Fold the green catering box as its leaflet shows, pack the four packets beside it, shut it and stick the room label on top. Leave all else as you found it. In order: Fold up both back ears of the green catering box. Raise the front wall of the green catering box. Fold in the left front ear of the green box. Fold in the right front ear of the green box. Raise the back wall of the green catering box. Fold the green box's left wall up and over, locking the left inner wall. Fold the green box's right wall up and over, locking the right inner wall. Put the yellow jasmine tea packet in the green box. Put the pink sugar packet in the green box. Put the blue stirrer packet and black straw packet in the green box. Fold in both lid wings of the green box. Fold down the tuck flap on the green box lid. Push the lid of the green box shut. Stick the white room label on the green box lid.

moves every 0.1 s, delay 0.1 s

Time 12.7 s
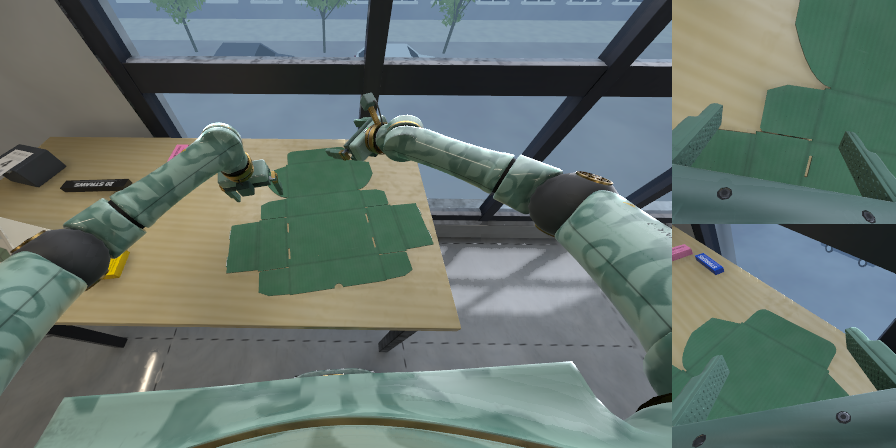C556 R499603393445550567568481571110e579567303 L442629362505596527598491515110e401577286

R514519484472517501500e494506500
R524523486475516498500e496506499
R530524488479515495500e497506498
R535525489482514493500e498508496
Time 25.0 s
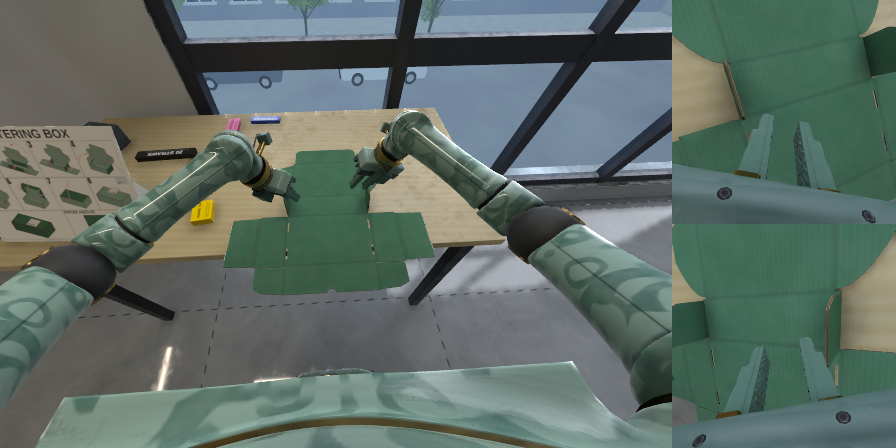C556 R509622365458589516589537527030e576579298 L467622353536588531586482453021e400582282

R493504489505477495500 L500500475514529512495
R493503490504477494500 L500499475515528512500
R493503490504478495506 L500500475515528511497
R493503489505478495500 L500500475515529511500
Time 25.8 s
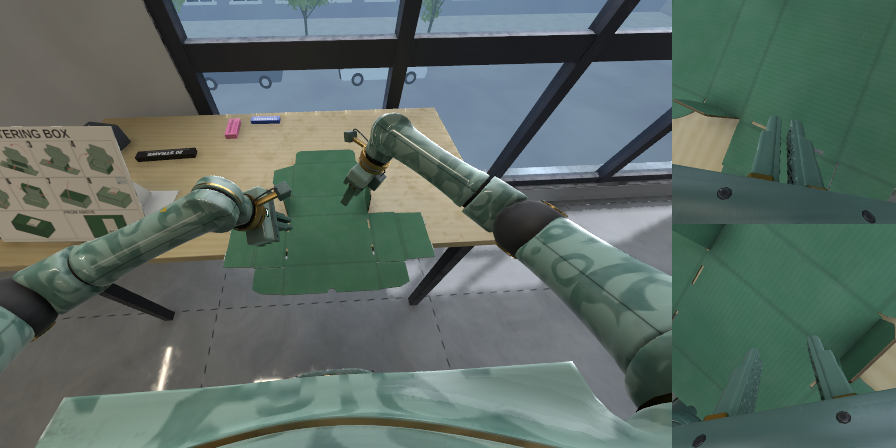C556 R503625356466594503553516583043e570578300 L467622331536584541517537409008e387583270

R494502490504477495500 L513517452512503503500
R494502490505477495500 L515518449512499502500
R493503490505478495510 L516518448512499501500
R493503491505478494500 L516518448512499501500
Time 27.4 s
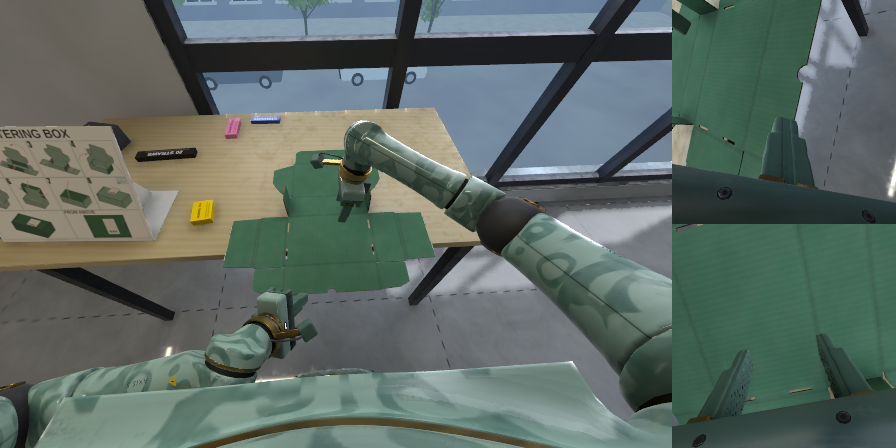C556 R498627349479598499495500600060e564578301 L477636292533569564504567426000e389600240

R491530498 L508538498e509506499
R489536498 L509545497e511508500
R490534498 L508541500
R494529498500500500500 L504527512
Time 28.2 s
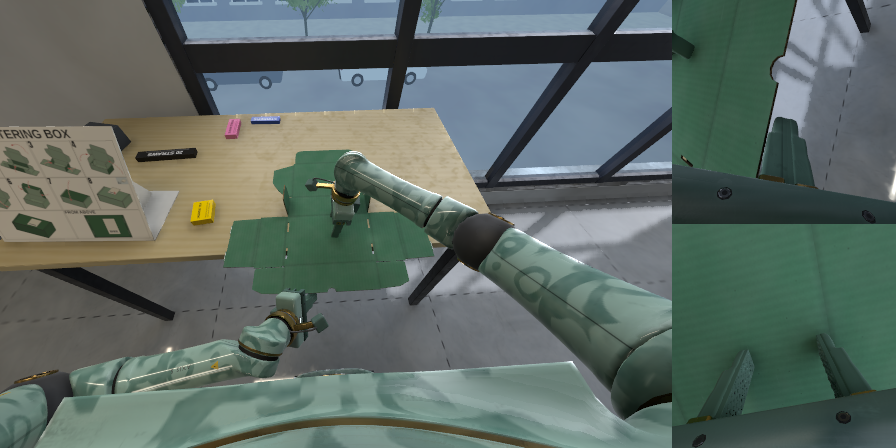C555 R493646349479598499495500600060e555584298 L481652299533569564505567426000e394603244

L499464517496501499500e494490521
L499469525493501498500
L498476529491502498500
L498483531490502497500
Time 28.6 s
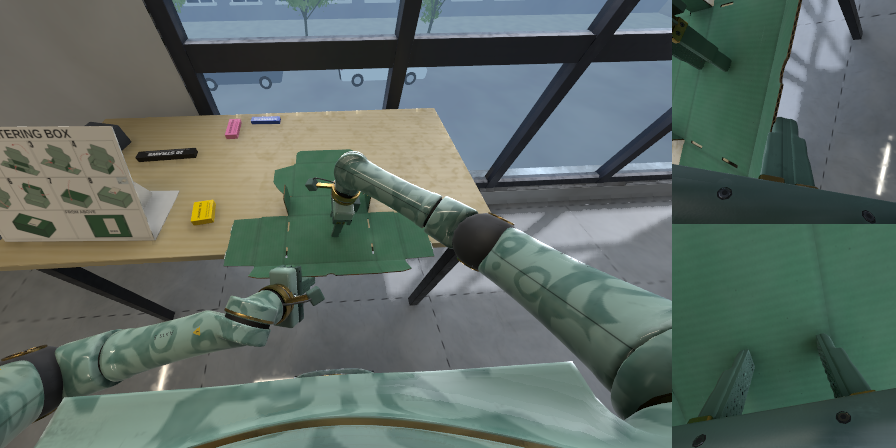C555 R493646349479598499495500600060e555584298 L480638306536574557504560420000e392599252

L498488531489501497500
L498494532487501498500
L498500533487501498500
L497505531489501497500
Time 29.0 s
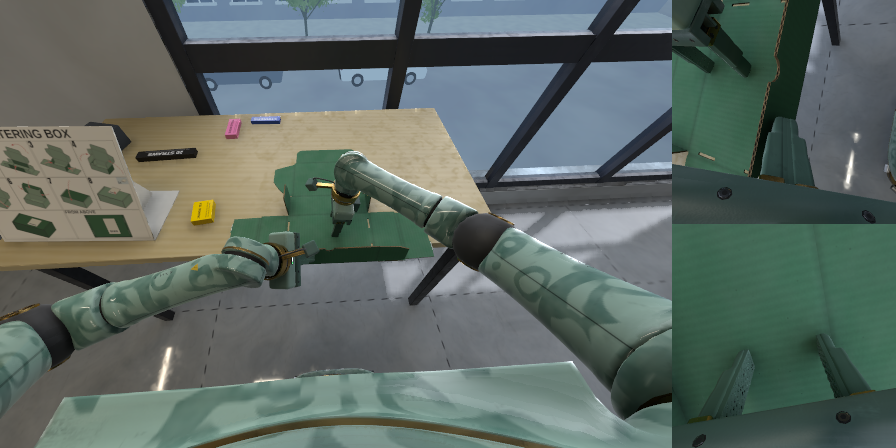C555 R493645349479598499495500600060e555584298 L480634318540581542504544410000e392592264

L498509526491500498500
L498506516495500499500
L499502507
hold
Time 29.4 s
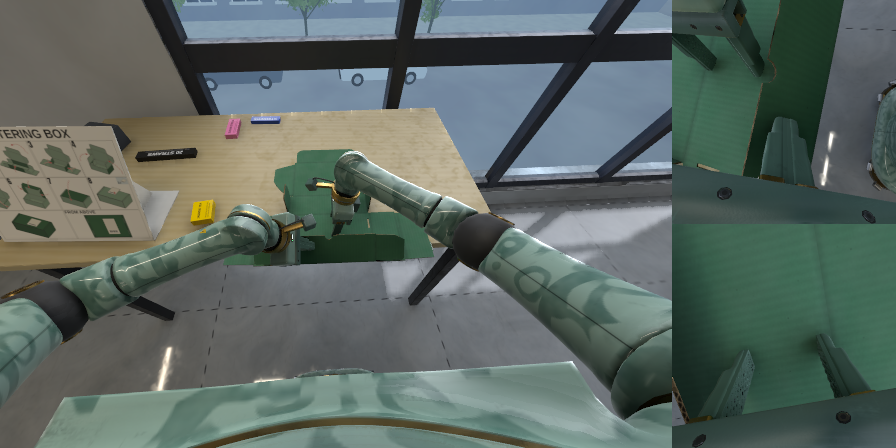C555 R493645349479598499495500600059e555584298 L479637326544584532504533406000e394588272

hold
hold
L499499499502499500500
L500493483506499501500
L499490465508499503500
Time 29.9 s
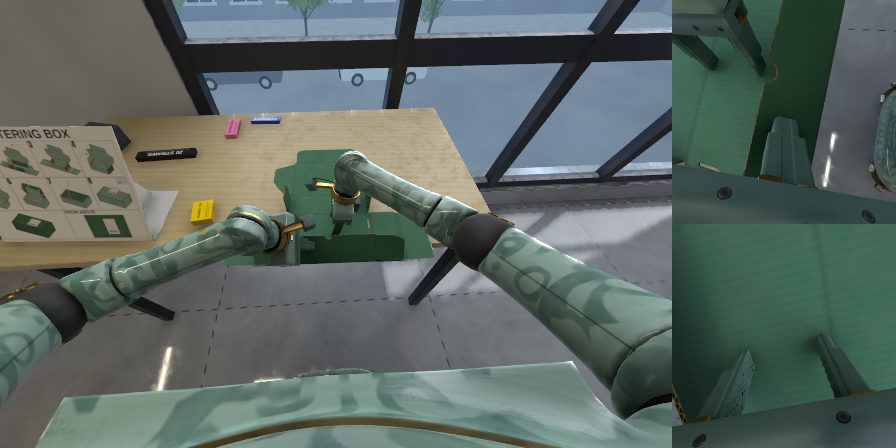C555 R493645349479598499495500600059e555584298 L479636325543583534505536407000e393588271

L488501456506497508500
L477512458502494512500
L482511473500495509500
hold
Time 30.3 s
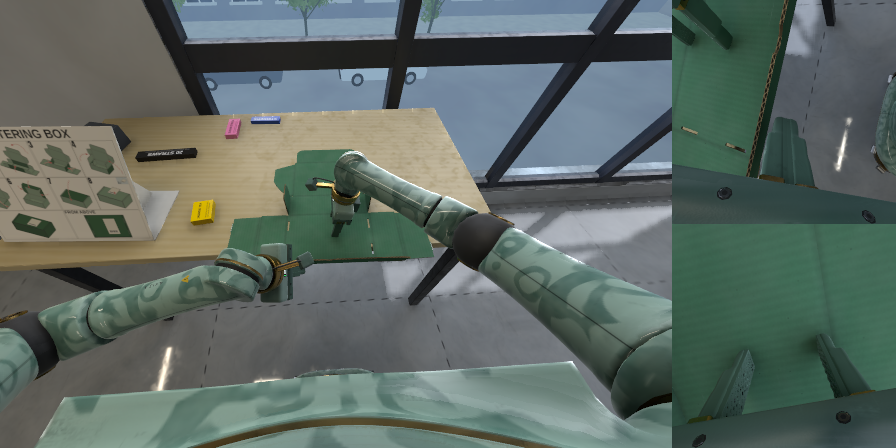C555 R493645349479598499495500600060e555584298 L473637308531586542505542410000e389591262

hold
hold
R501508498
L496501499500500501500
L478506494500497508500
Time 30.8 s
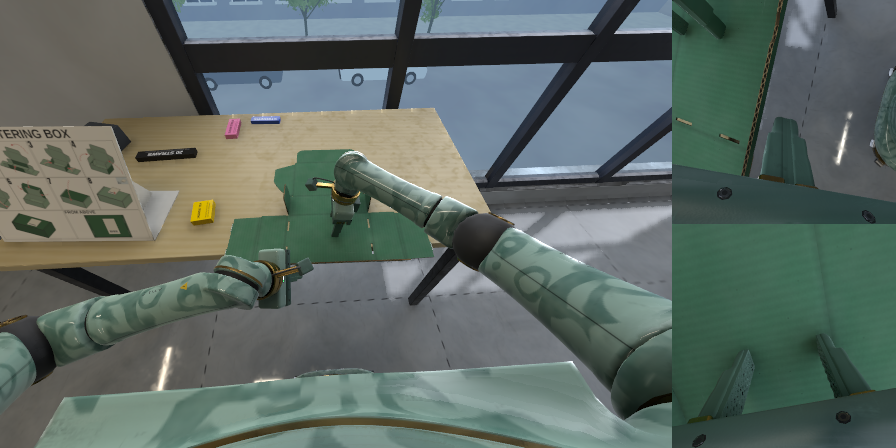C555 R493645349479598499495500600060e555584298 L473638307529586542505542410000e389592260

L459511488500493515523
L450513484500491518500
L450511487500492518528
L464501504500495512500
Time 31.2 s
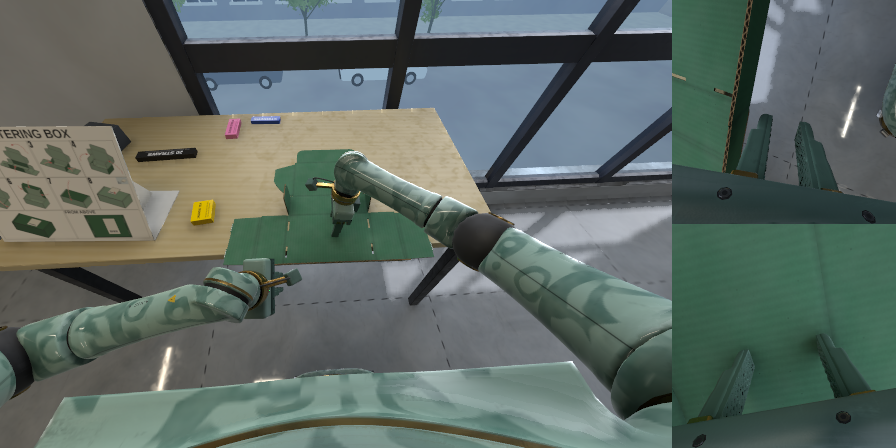C555 R493645349479598499495500600060e555584298 L458641302510589544505543410023e384591255

L481491521500498505500
L494488525
L504490521500500500519
L513490520e512501519
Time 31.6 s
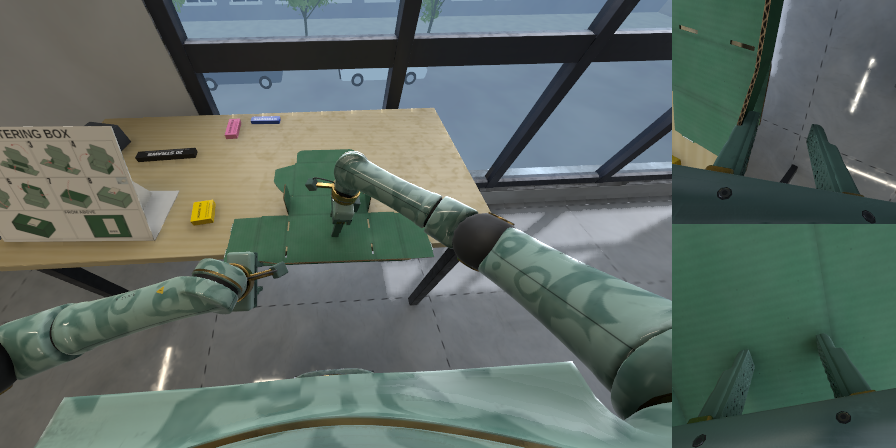C555 R493645349479598499495500600060e555584298 L448639307498590544504544410046e382588257

L519490520
L525492515
L528495510
L527497506
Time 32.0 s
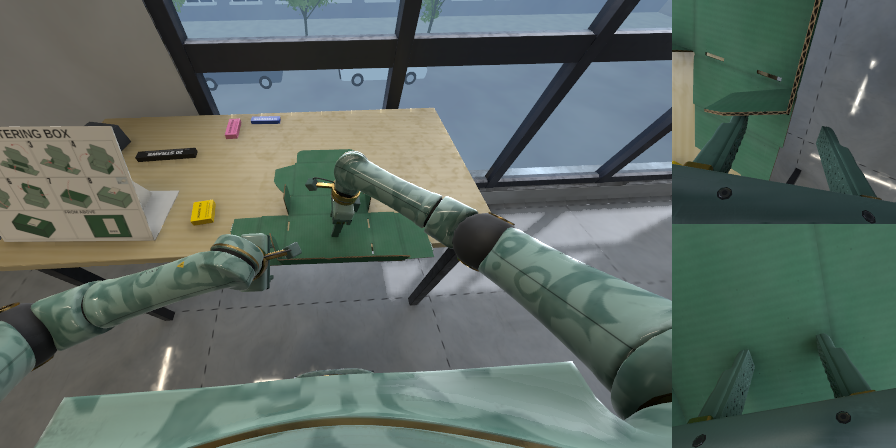C555 R493645349479598499495500600060e555584298 L456636315499590544504544410065e390590265

L526499502501500500490
L523501498
L520503495500500500487
L516504494
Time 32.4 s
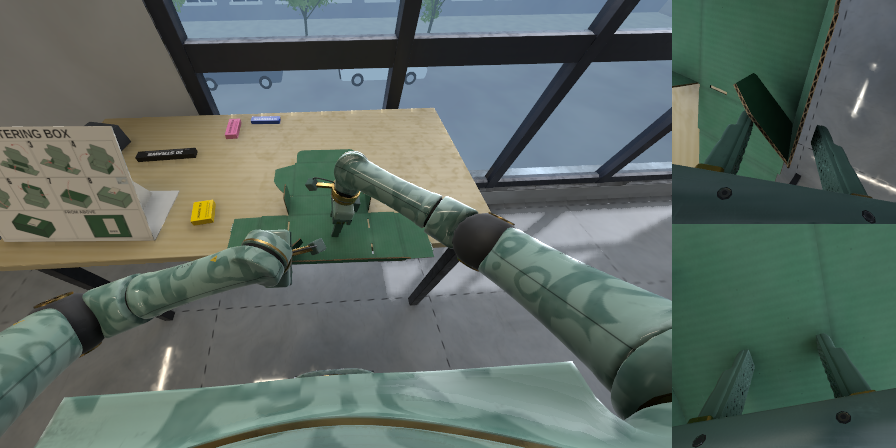C555 R493645349479598499495500600060e555584298 L467635316498590544504544411055e400594269

L512504494500501500460
L506502496500500500460
L502501499500500500494
L501500500500501500495
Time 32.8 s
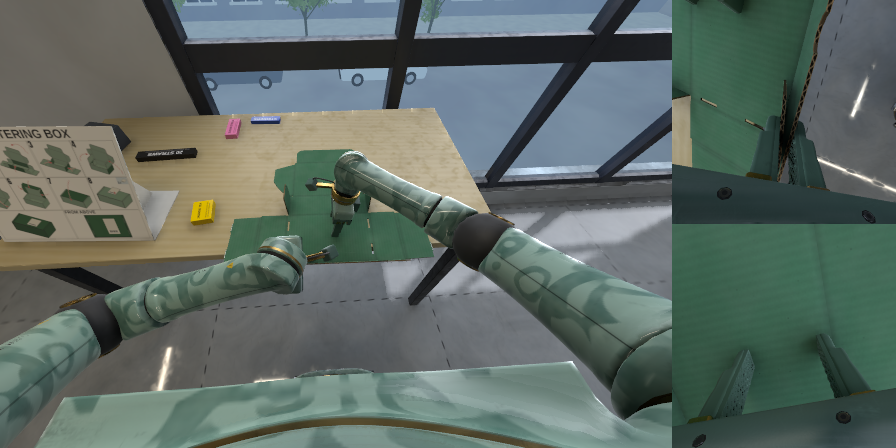C555 R493645349479598499495500600060e555584298 L472637314498590544504544410010e404597269

R501503498 L501500500500501500495
R504481498 L501500500500501500495
R507454498500501500484
R512440497501501500500 L500500500
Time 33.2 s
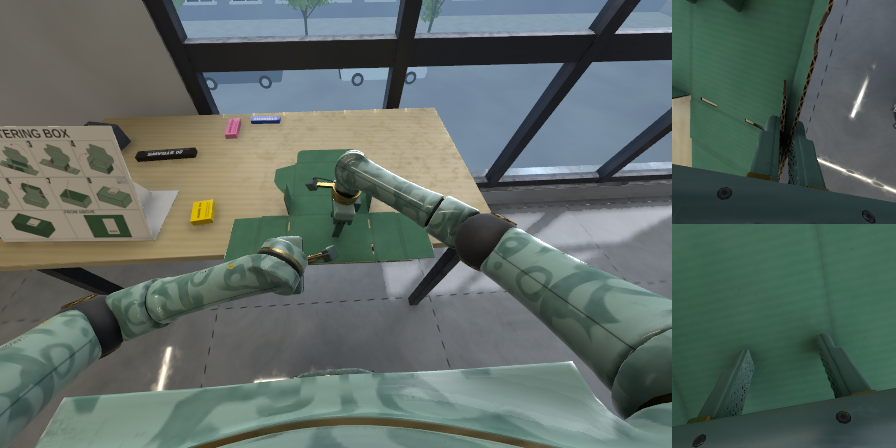C556 R494643348480598499495500600060e557583298 L472637313499590544504544411009e404597269

R518445494502501499470
R533462487507501497500
R548479479511501494485
R554490472513501493500
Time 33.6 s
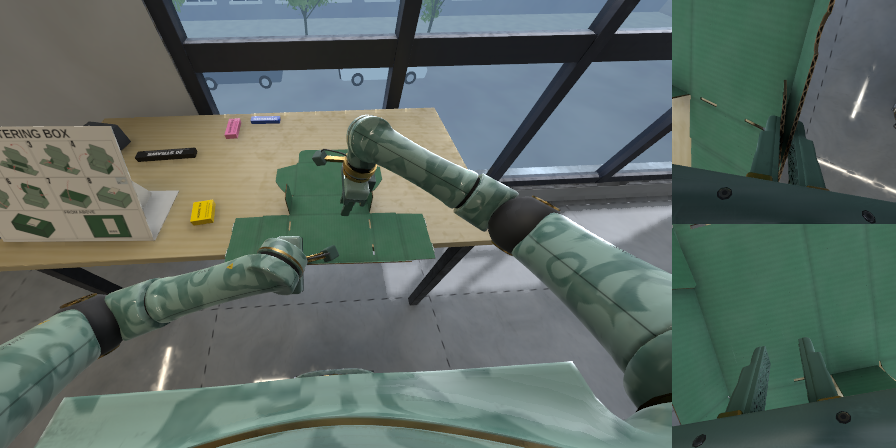C556 R503621345482598505496494600029e572577300 L472637313499590544504544410009e404596269

R551496467513500493486
R538506457512500494500
R524515449511501495516
R517520444510501496500
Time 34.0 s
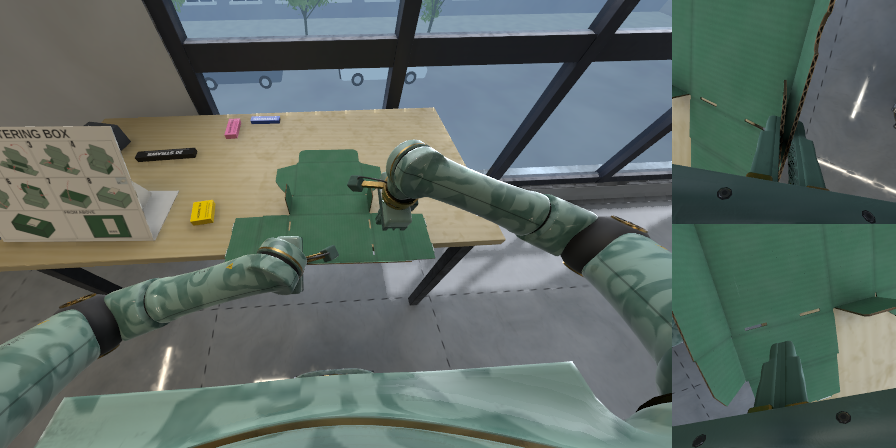C556 R523620331491597524496475597000e594578289 L472637313499590544504544410009e404596269

R515522443510501497519
R515522443510501497500
R514522448509501497515
R508529475506501498500
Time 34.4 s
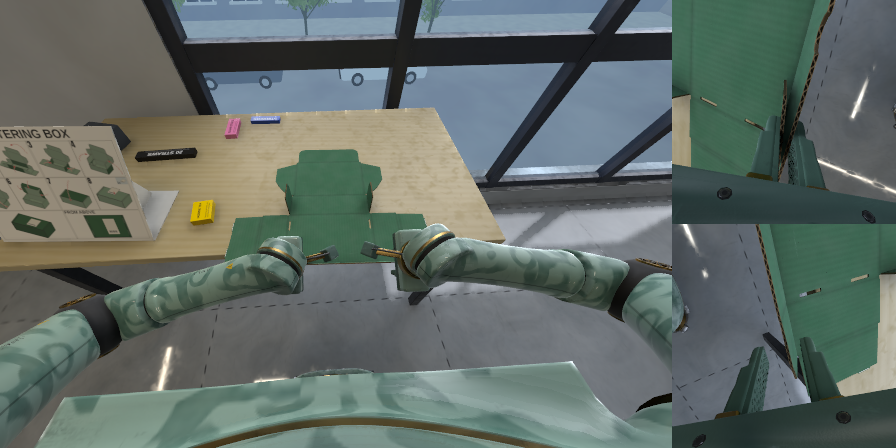C556 R530630307496592540496460592031e604585275 L472637313499590544504544410009e404596269

R503533505
R504517524
R506496530
R502488526
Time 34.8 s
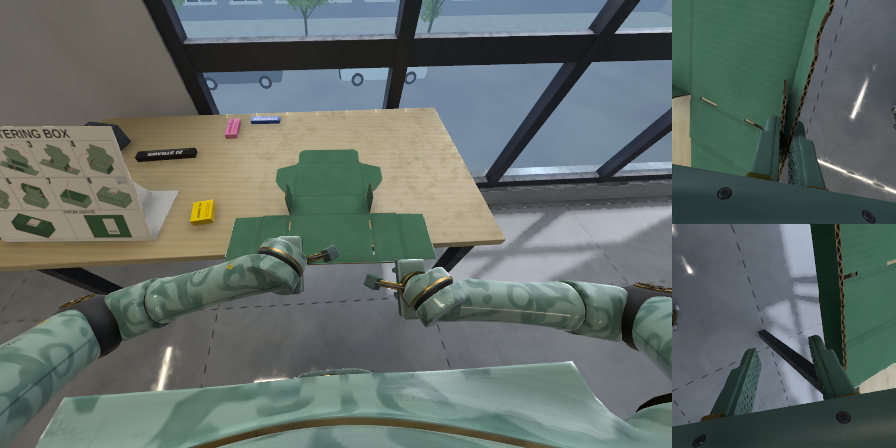C556 R533640305498589545497455589046e605587270 L472637313499590544504544410009e404596269

R495489520500500500519
R486490518
R479490518 L500500499499501501500
R474492513 L500500499
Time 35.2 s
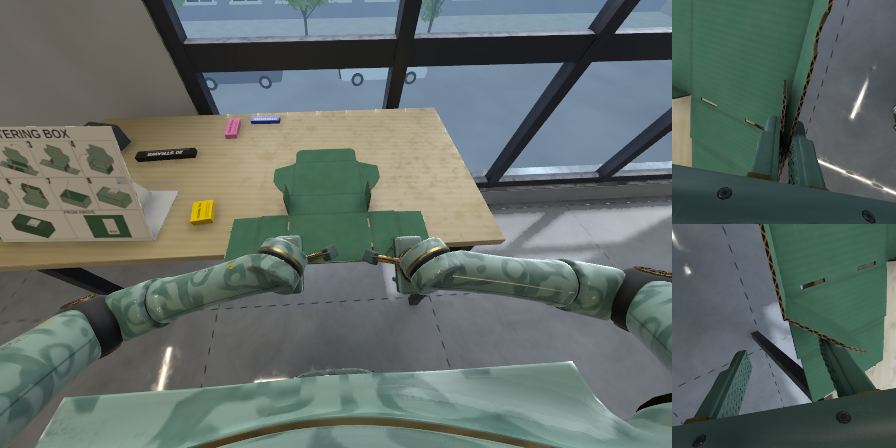C556 R531636314498590544496456590064e603585275 L472637314498589545505545411009e404597269

R472495507
R472498502
R474500499500500500491
R478501495e480506507
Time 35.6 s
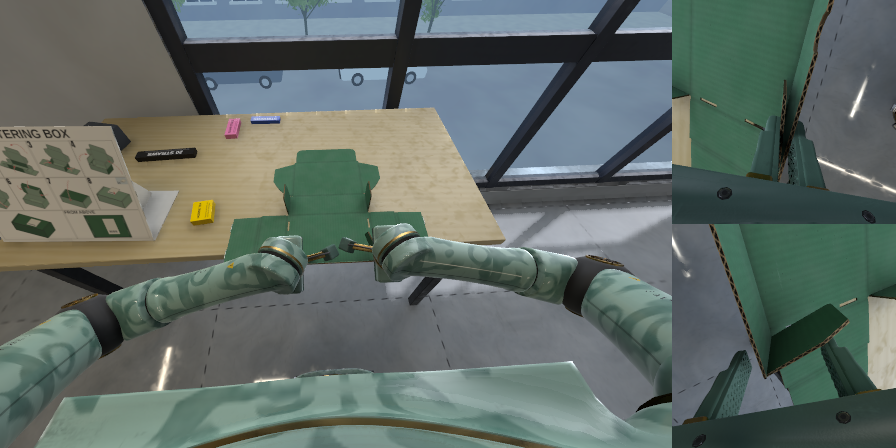C556 R519634318499590544497456590065e591589281 L472637313498590544505544410009e404597269

R481502493500499501478
R485503492
R489504492500500500460
R494502495
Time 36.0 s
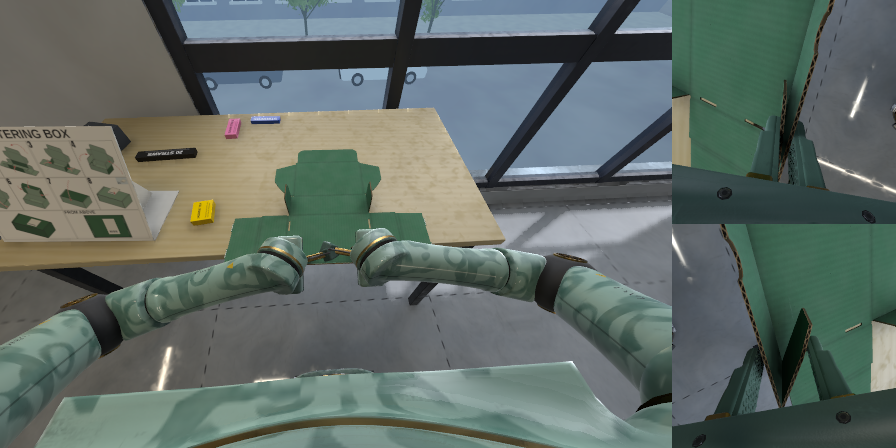C556 R511635316498590544496456590041e584592283 L472637313499590544504544410009e404596269

hold
R499499499
hold
hold
R503499498500498500500 L505500497500500500500
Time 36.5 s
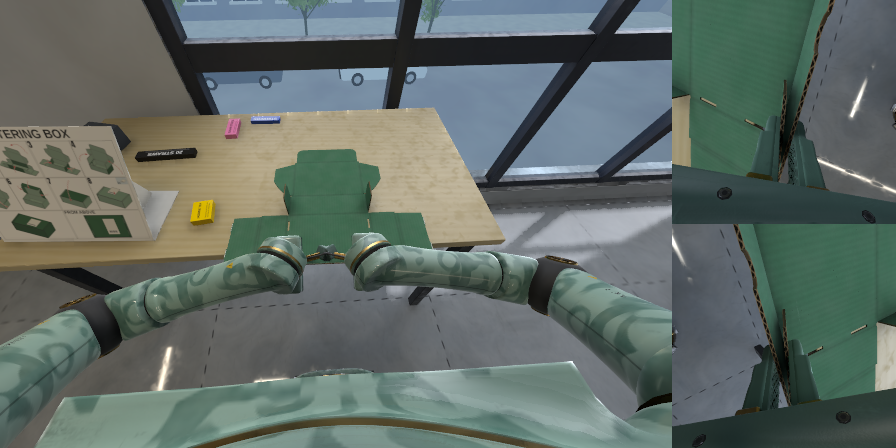C556 R509636315498590544497456590010e582593283 L471637313498590544504544410009e404596269

R506499498500497500500 L507500496500499500500
R509498499501497500500 L503499497502499500500
R510497501503499500515 L495498500503500501516
R511497503504499500500 L488498502504501501500
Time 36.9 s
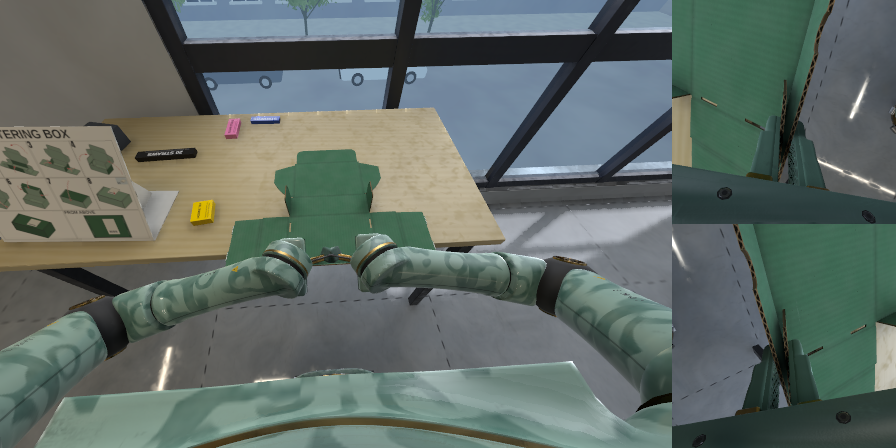C556 R512635315497589545495454589010e585593282 L473637312497589545506545411012e406598269

R513497503503499501540 L487497502503501500525
R521497504 L480497501
R529498504500500500514 L472498501501500500514
R530500501 L470500497
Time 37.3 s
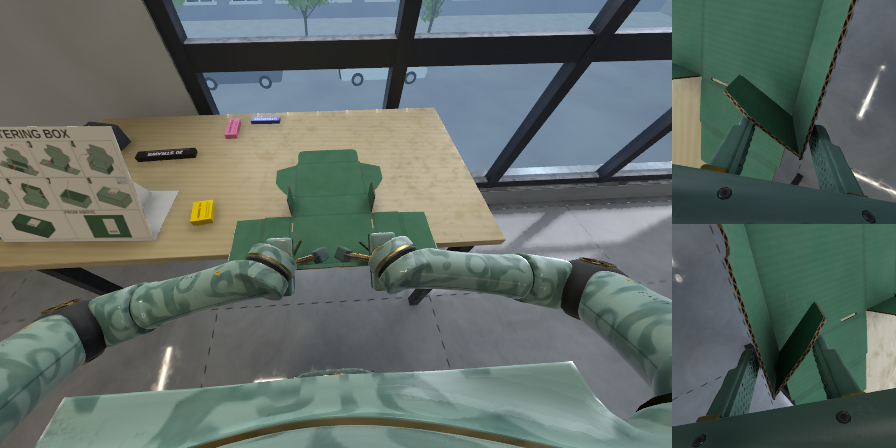C556 R520634316497587549495451587063e592590280 L465636313497587548505548413064e400596267

R526497495 L474497492
R517474483 L485474481e483489495
R506452477499500500500 L498452475499500499500e495492505
R498457502495499502500 L512457497493502496500
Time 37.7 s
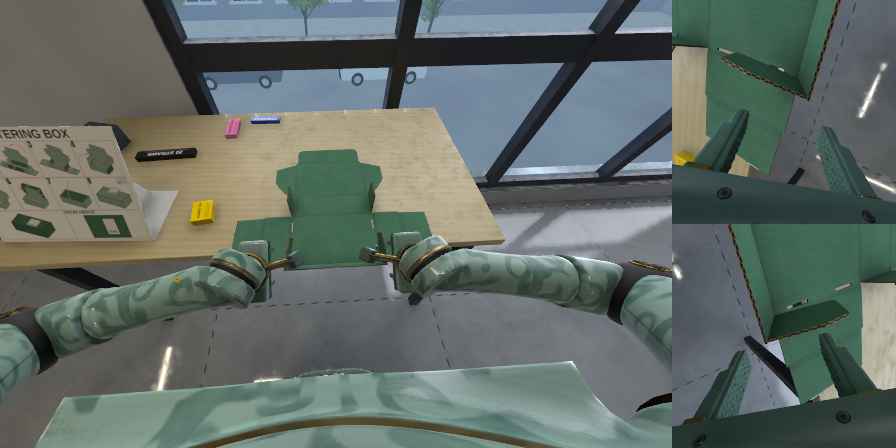C556 R529627312497587548495452587065e603585276 L456628308497587549505549413065e389591263

R493473535489498504508 L522474527487503493500
R491483553486498505500 L527483543483503492500
R491486554487498505508 L529486542483503491495
R492494552490498503500 L532494538484502492500
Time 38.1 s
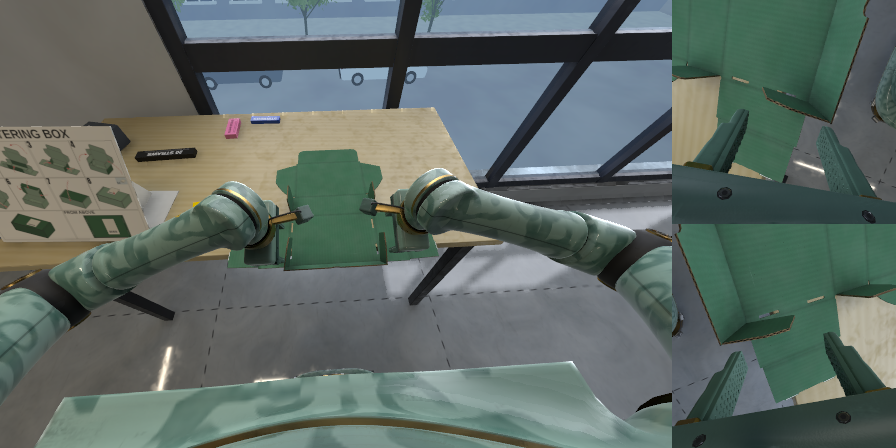C556 R526615326490594534495466594081e601577285 L466617318508595531506530405065e395585274

R492504554493499501510 L534504537484501493506e542498527
R492511556494500500500 L535513535483501494500
R492513556495500499509 L534520532485501494504
R492513554495500499500 L527532522492501496500
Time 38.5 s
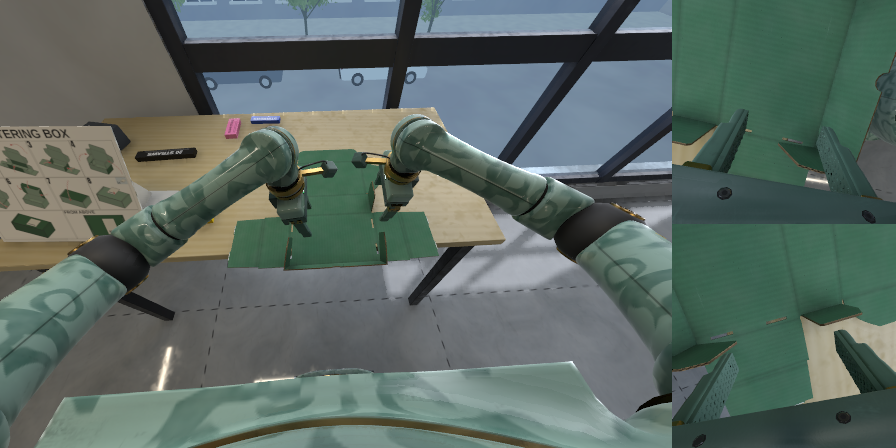C556 R523617350488597522494477597100e590574295 L480620334519598505506504400070e412583287

R493511550496500500510 L520544512
R495507531498500500500 L513551505
L508551501
L503537499
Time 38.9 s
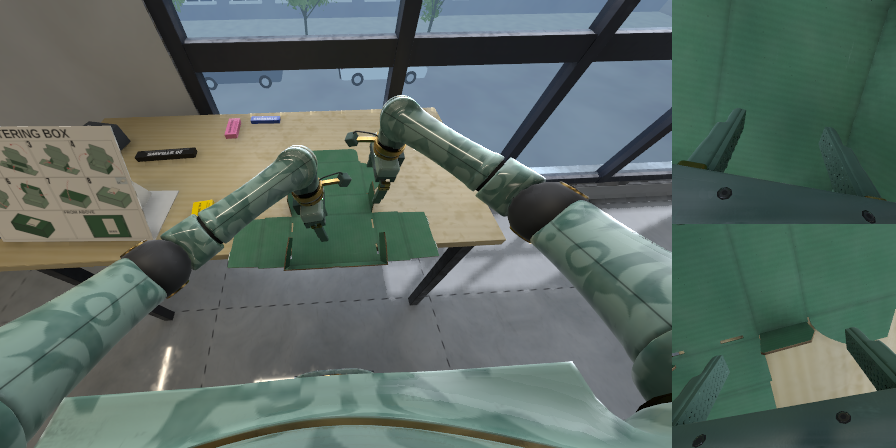C556 R520621367488598516494483598110e574572302 L488639340521598500506499400070e426587287

L501520499
R500500500 L500512499
L500510499
L500508499
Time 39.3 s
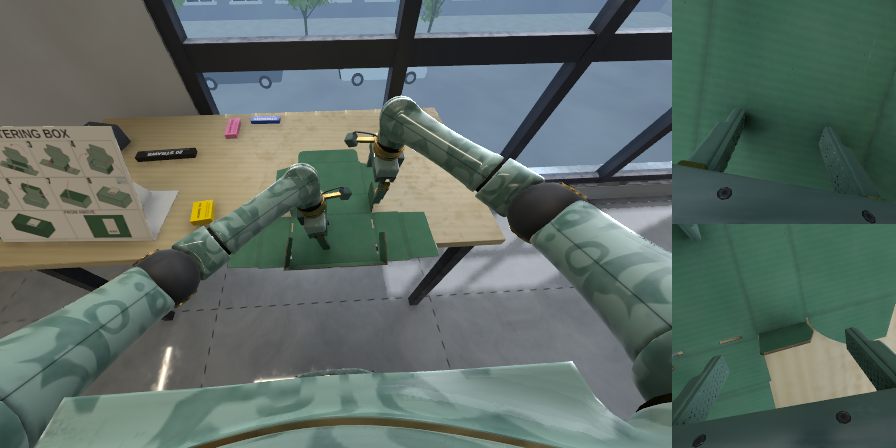C556 R520621367488598517494482598110e574572303 L488647340521598501506500400070e429590285

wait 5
R500500501
hold
R500500501
hold
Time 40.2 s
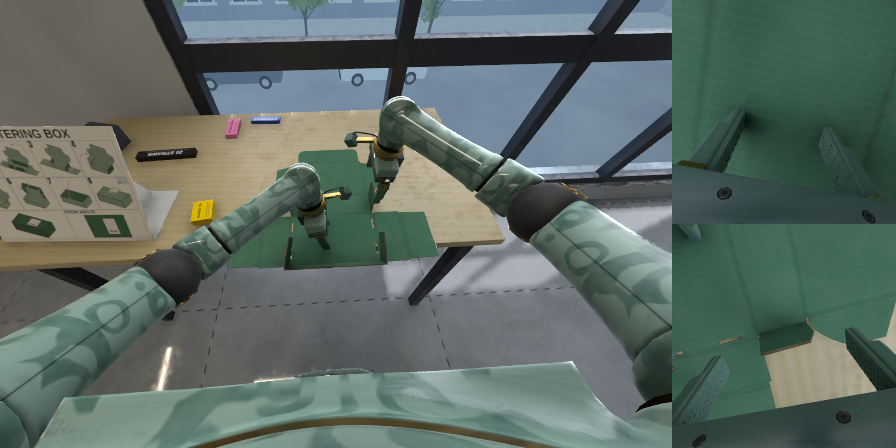C555 R520621368488598517494482598110e573572303 L488647340521598501506500400070e430590286

hold
R502516500
R503532498
R504538497
R504534497
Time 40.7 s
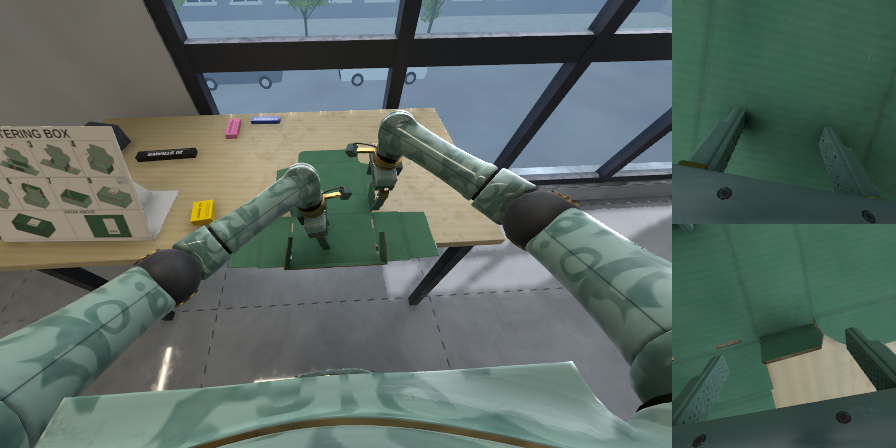C555 R521630367488598517494482598110e573575302 L488647340521598501506500400070e430590286

R502519494
R501502489500500500500
R502489485497500500500
R501482480493500500500
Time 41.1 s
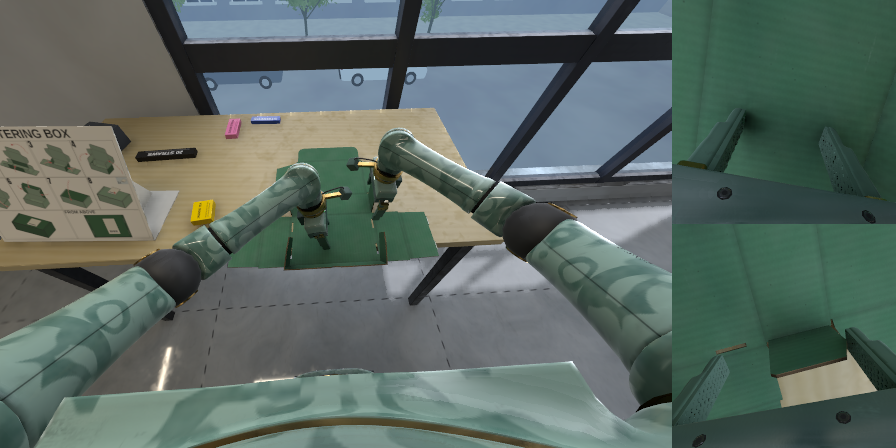C555 R522635364488598517495482598110e574579299 L489647340521598501505500400070e430590286

R501479476489500499500 L499508500
R501480473486500499500
R501484472485500499500
R502491470484500499500
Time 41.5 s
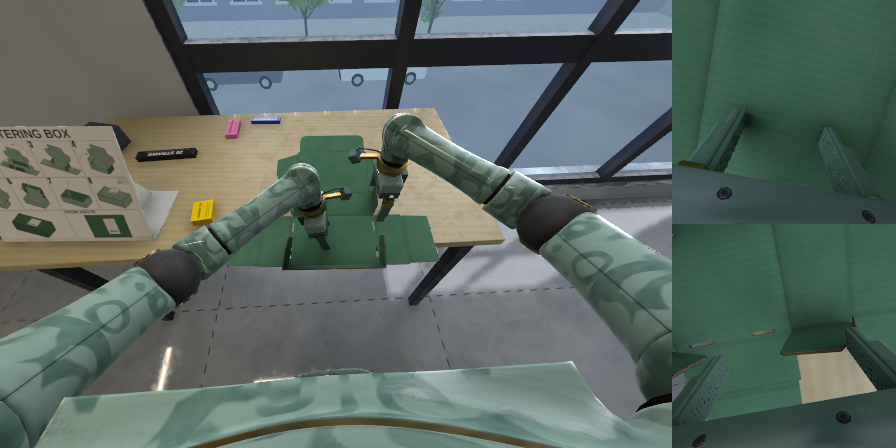C555 R522626354489599503494497600110e578575300 L489647340521598501505500400070e430590286

R502496470483500499500
R502501470483500499500
R502508470485500499500
R502515472489500499500
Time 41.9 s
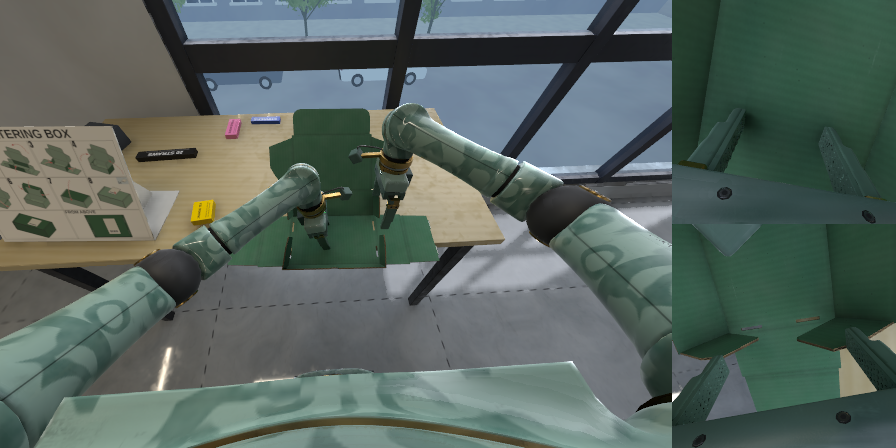C555 R523621343490598485494515599110e580572301 L489647340521598501505500400070e430590286

R502521481496500500500
R502524491502500500500
R502522500501500500500 L499508501500499501500
R502520505497500500488
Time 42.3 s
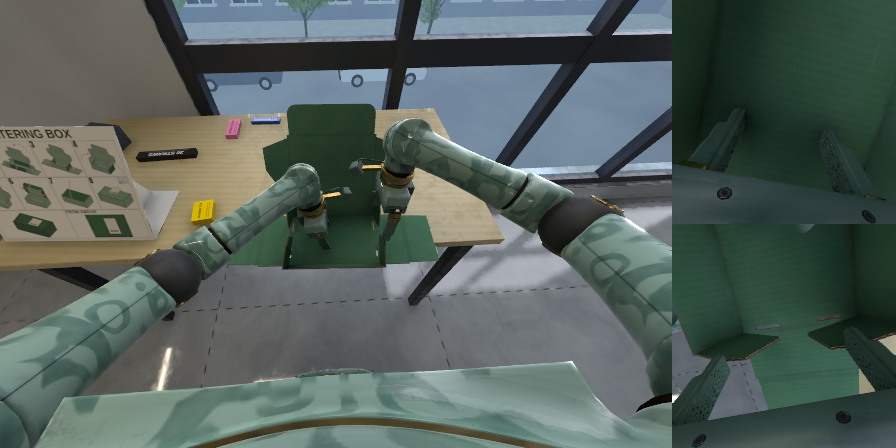C555 R523624338490599490495509599108e585574299 L488647341521598501505500400070e430590287

R502520507496499500500
R501519507497499500487
R501521507501500500500
R499520507505500500489
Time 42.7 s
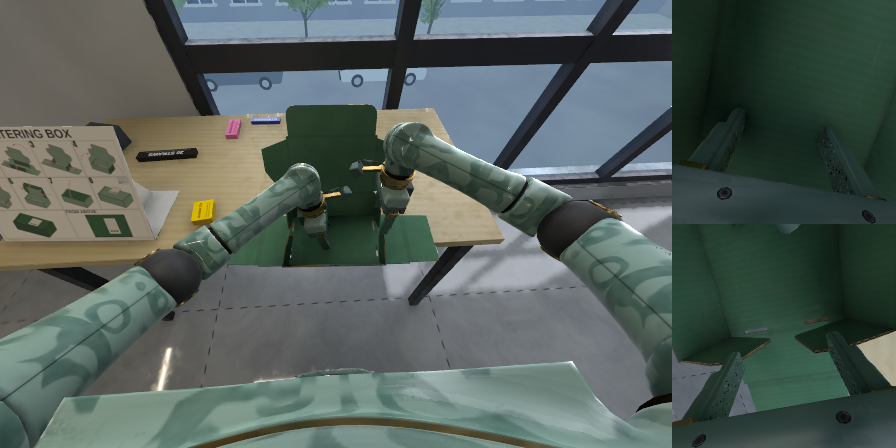C555 R523625341490599496494503600078e585575298 L488647341521598501506500400070e430590287

R489522503503500500500
R479520500499500500500
R483520499
R495518499
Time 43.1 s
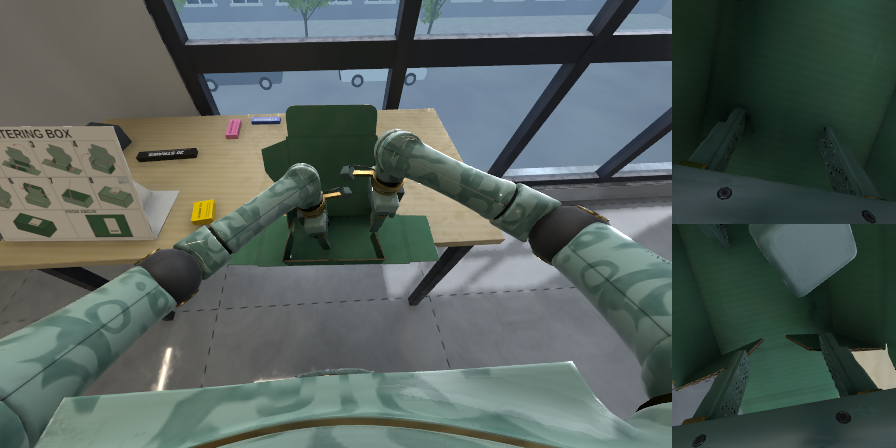C555 R517626342489599505495494600066e583578297 L489647341521598501506500400070e430590287

hold
hold
R504507500484499498500
R503499500473497497500
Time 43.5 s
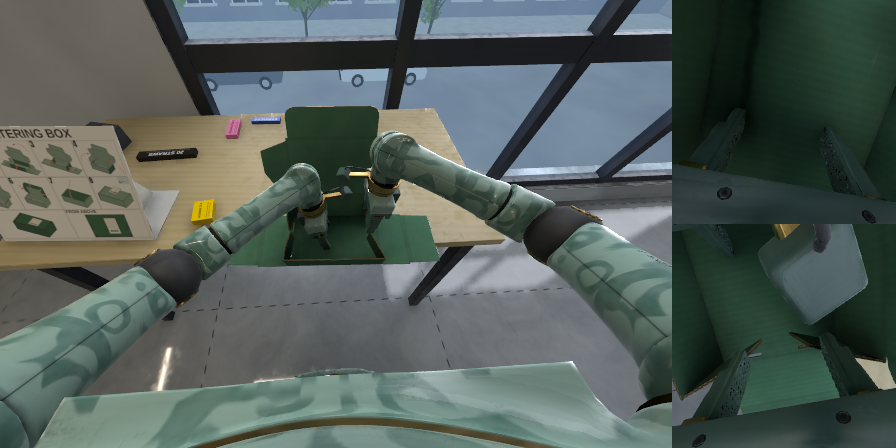C555 R516627341488599502494497600066e582578298 L489647341521598501506500400070e430590287

R503498499476494497500
R504501496484492498500
R505503492491492499500
R505505490496493499506
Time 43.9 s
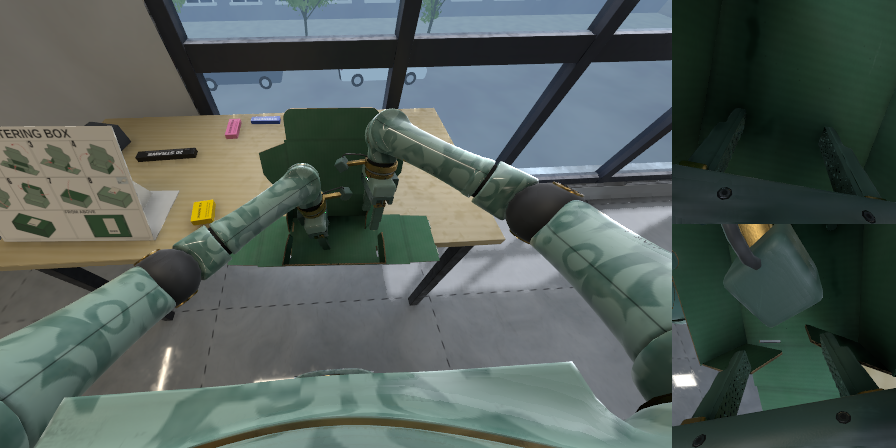C555 R517624339493596474485525596067e573572303 L489647340521598501506500400070e430590286

R505505490499493499500
R506505491500494499512
R504504491501495500500
R505505492501496500521
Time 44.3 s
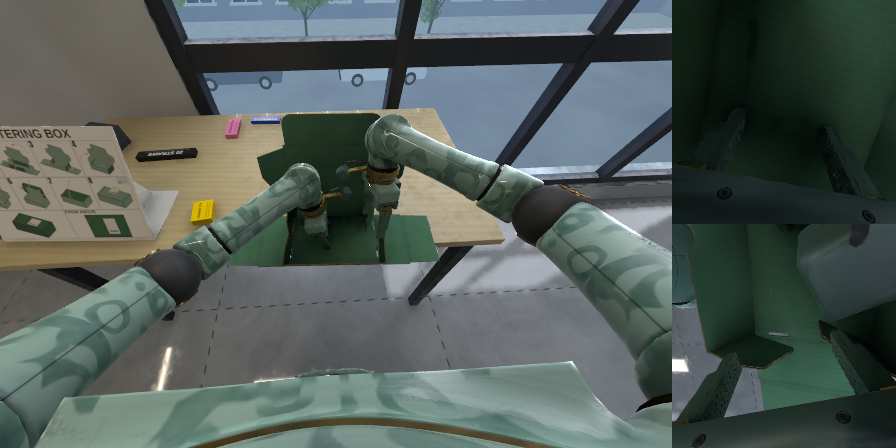C555 R519625335496597474476524594084e575573302 L489647340521598501506499400070e430590286

R503504495
R503506499
R502505501498500500500
hold
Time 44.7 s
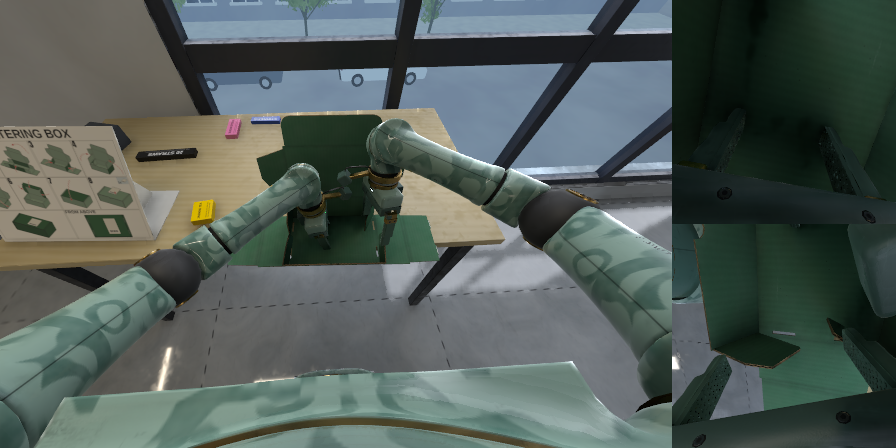C555 R519625333496597476473522594105e578573301 L489647340521598501506500400070e430590286

hold
R502512500499498499500e497509496
R503519498500496499500
R505524498501495499500
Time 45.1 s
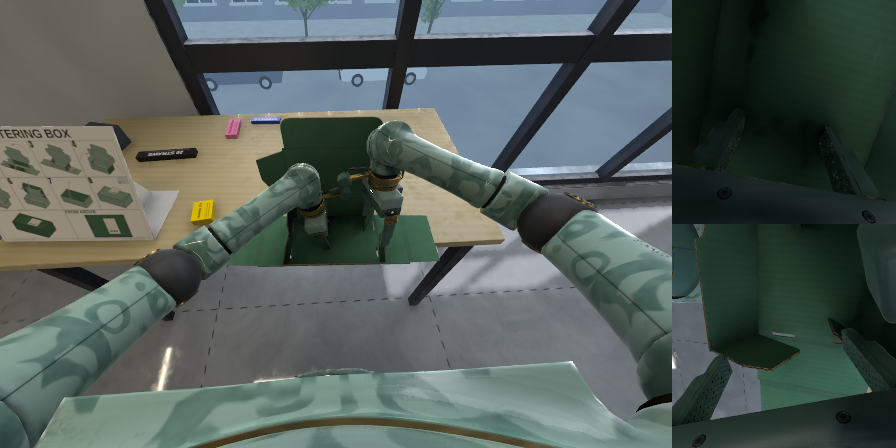C555 R519626333496597477470521593104e578575301 L489647340521598501506500400070e430590286

R507525500501495499500
R507524502503498500500
R506527503507501501500
R501502503499500500500 L501502503499500500500
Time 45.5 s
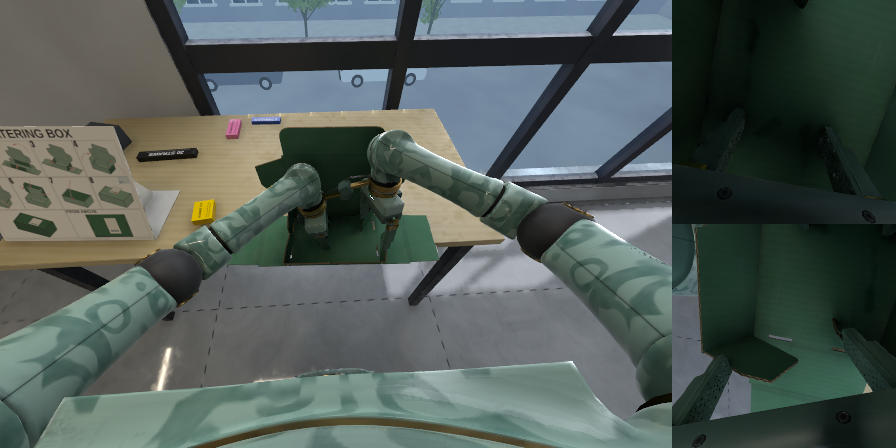C555 R519628333495598483463514592105e579578299 L489647341522598501506500400070e430590287

L501502503499500500500
R499504504501501501500
hold
hold
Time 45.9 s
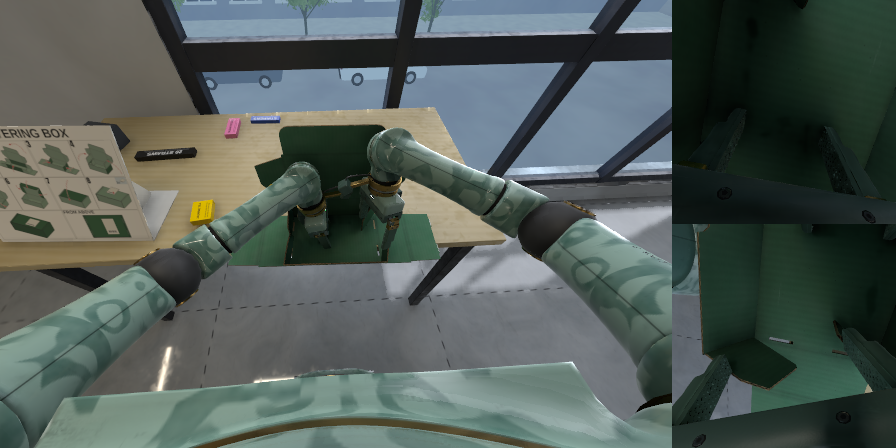C556 R519628332495598481461515591105e579577298 L489647340522598501506500400070e430590286

hold
L500506500
R501502502499502499500 L499509500
R503495507500506499500 L499510500
